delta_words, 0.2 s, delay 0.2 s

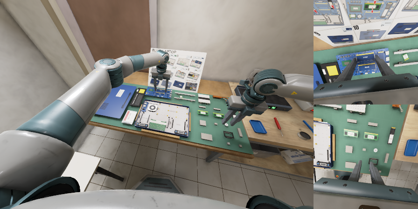R 375 479 287, 0 100 0, 98 0 -22, 31. L 31 554 631, 0 100 0, 98 0 -21, 73. Base. Camera 596, 0 76 65, 100 0 0

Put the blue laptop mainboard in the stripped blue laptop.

R right 0 L right 26 up 46 near 53 close 4 B500500500
